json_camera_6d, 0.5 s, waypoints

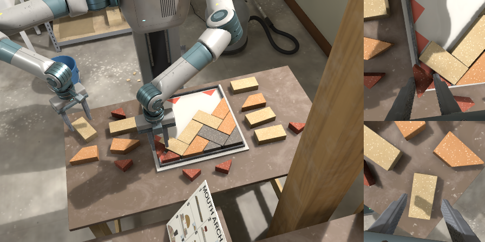R -406 4 1414, 6 62 78, -74 55 -38, 72. L -81 87 1301, 6 62 78, 97 -23 11, 38. Base. Camera 1980, -6 -62 -78
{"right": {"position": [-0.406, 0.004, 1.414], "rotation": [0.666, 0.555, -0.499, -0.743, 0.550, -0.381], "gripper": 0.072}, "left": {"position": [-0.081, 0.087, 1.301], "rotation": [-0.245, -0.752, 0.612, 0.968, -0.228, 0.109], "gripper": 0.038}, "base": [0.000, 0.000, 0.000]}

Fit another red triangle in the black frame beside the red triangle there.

{"right": {"position": [-0.401, 0.022, 1.444], "rotation": [0.666, 0.559, -0.493, -0.743, 0.553, -0.377], "gripper": 0.072}, "left": {"position": [-0.070, 0.100, 1.325], "rotation": [-0.237, -0.754, 0.612, 0.969, -0.227, 0.096], "gripper": 0.028}, "base": [0.000, 0.000, 0.000]}
